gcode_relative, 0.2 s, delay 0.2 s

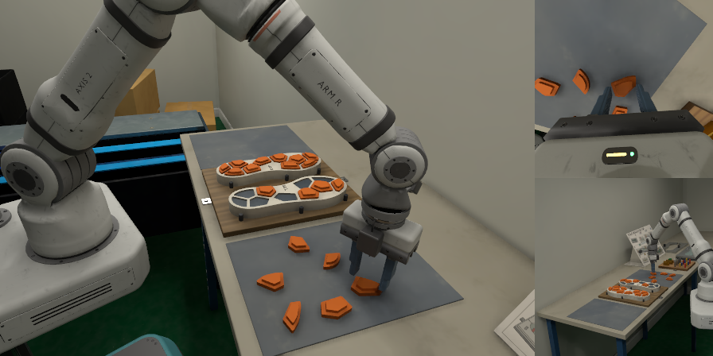R 433 -429 24, 0 0 -100, 21 -98 0, 44. Base. Camera 27 -656 456, 54 68 -50, 79 -61 2

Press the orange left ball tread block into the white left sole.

G91 G1 X0.4 Y-0.1 Z-3.0 A0.0 B0.0 C0.0 S27.8
